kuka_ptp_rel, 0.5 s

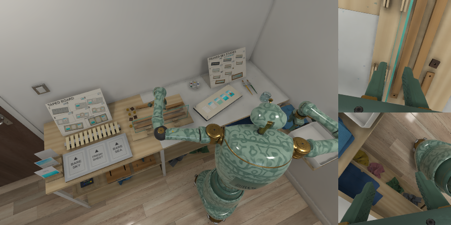R joints 96 79 -78 133 138 -121 8, 345 -327 215, 0 0 -100, -100 4 0, 64. L joints 99 105 -82 96 134 -123 -25, 290 623 218, -1 0 -100, 86 51 0, 26. Torso joints 318. Base. Camera -518 384 1382, 56 12 -82, 20 -98 -1

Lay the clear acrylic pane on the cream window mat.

L: PTP_REL {A1 -0.49, A2 0.36, A3 -5.05, A4 0.35, A5 -5.12, A6 8.28, A7 -4.51}
